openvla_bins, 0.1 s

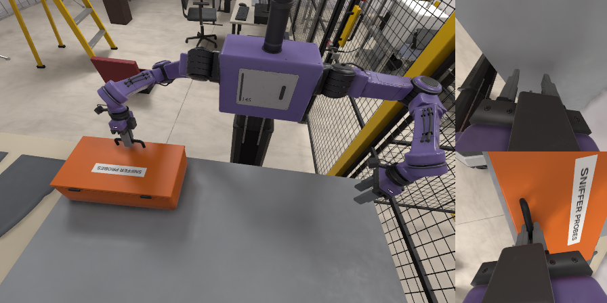R -400 -37 846, -6 75 66, -8 66 -75, 12. L 452 144 711, -35 55 76, -45 61 -65, 48. Base. Camera 1657, 4 -62 -78

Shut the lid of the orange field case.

128 128 128 128 128 128 23 128 128 128 128 128 128 130 128 128 128
